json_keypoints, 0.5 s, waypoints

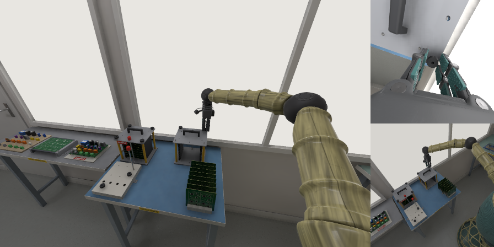R 907 -381 1067, -1 0 -100, 94 -35 -1, 29. Base. Camera 139 -24 1555, 85 -23 -48, -26 -97 0
{"arm": {"points": [908.1, -380.8, 1186.9, 884.2, -372.1, 1067.0, 930.4, -389.2, 1066.7]}, "base": [0.0, 0.0, 0.000]}

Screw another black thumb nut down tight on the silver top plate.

{"arm": {"points": [916.9, -362.4, 1188.1, 894.0, -354.4, 1068.4, 936.7, -370.3, 1067.8]}}
